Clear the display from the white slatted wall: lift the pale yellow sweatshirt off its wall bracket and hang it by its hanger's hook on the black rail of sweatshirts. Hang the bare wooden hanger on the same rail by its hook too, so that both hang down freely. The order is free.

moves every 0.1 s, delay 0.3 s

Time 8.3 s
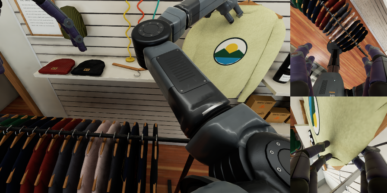C540 R613538466568551553462463585043t522466676i522529676m478529676r478471676e504536349 L437534334500600500576500565151t522588676i522412676m478412676r478588676e407488233

Rm500495500
Ri500501500m500495500r500501500
Rt500501500i500498500m500499500
Rt500510497i500485495m500487495r500515495
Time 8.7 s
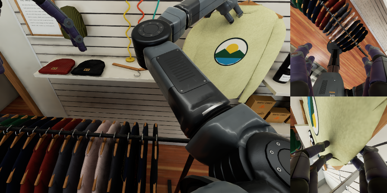C540 R613538466568551553462463585042t522466676i522527676m478522676r478471676e504536349 L437534334500600500576500565151t522588676i522412676m478412676r478588676e407488233

Rt500519495i500473490m500475489r500528490
Rt500524491i500466484m500467483r500536484
Rt500523492i500469486m500469485
Ri500474489r500531486
Ri500480493m500474488r500528487
Ri500482494m500475489
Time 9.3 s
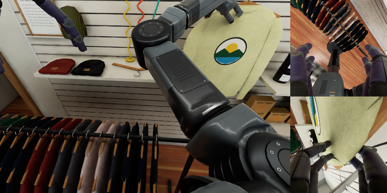C540 R613538466568551552462463585029t522470675i522519673m478518674r478476675e504536349 L437534334500600500576500565151t522588676i522412676m478412676r478588676e407488233

Ri500481493r500529487
hold
hold
R500497499
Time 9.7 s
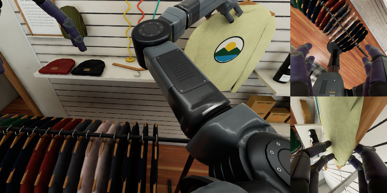C540 R613538466568551552462464585026t522471675i522516672m478516673r478478674e504536349 L437534334500600500576500565151t522588676i522412676m478412676r478588676e407488233

R500490497
R500484494
R500480493
R503480490
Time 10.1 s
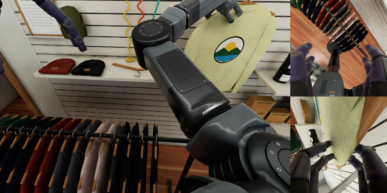C540 R613538466568551552462464585026t522471675i522516672m478516673r478478674e504535349 L437534334500600500576500565151t522588676i522412676m478412676r478588676e407488233

R509485487
R514493485e498491496
R517497483e498492497
R514497476499500499500t500522492m500474488e493494495
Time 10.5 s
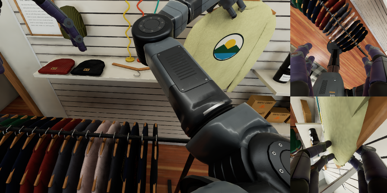C540 R614531463567552552462463585026t522471675i522516672m478516674r478478675e505532348 L437534333500600500576500565151t522588676i522412676m478412676r478588676e407488233

R507498464495500499500
R499497455492500499500
R495496451491501500500
R494496451491501500500
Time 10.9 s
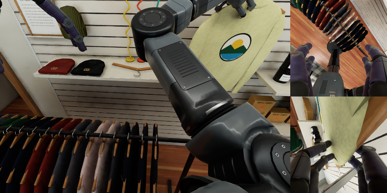C540 R621530454567553552462465586025t522472675i522516672m478515674r478478675e501528345 L437534333500600500576500565151t522588676i522412676m478412676r478588676e407488233

R496497452491501500500
R497499454491501500500
R498500455491500500500t500521491i500481493r500529486
R499500465492500500500
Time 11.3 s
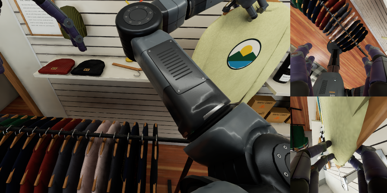C540 R620530433567560544462476589025t522472675i522516672m478515674r478478675e494525340 L437534334500600500576500565151t522588676i522412676m478412676r478588676e407488233

R499498482
R498497495
hold
hold
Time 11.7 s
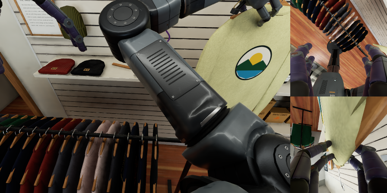C540 R619531417566565538462486591025t523472674i522517672m478515674r478478675e489524335 L437534334500600500576500565151t522588676i522412676m478412676r478588676e407488233

hold
R506518490500492500500
R512537480501483500500
R514544475502480500500
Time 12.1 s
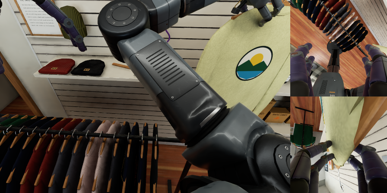C540 R619531416566565537462486592024t523473674i522517672m478515673r478478675e489524335 L437534333500600500576500565151t522588676i522412676m478412676r478588676e407488233

R514542475502481499500
R514544476502481499500
R514547478502480500500i500480493r500530485e521501517
R515549478502478500500e529507526
